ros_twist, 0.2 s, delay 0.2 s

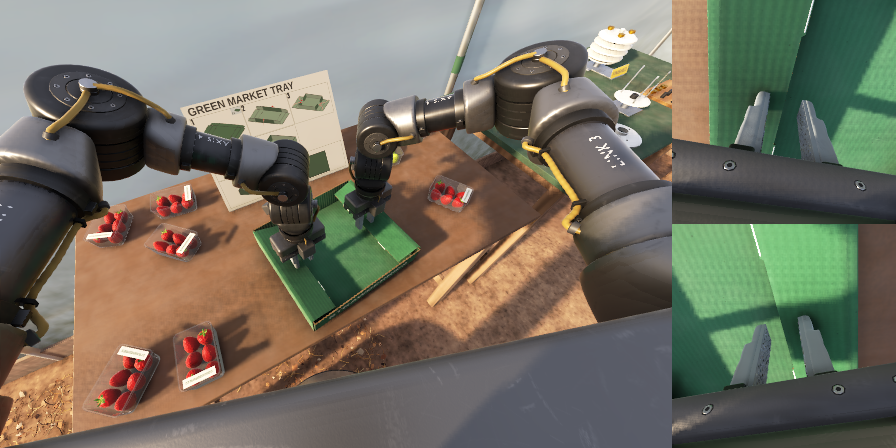R 526 -165 68, 0 0 -100, 42 -91 0, 28. L 444 11 66, 0 0 -100, 42 -91 -1, 29. Base. Camera 120 -12 658, 57 -10 -82, -18 -98 0

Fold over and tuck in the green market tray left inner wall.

right_twist: {linear: {x: 0.006, y: -0.006, z: -0.004}, angular: {x: -0.05, y: -0.01, z: 0.00}}
right_gripper: {position: 0.000}
left_twist: {linear: {x: -0.005, y: 0.009, z: -0.001}, angular: {x: 0.02, y: 0.01, z: 0.01}}
left_gripper: {position: 0.000}
cmd_vel: {linear: {x: 0.000, y: 0.000}, angular: {z: 0.00}}
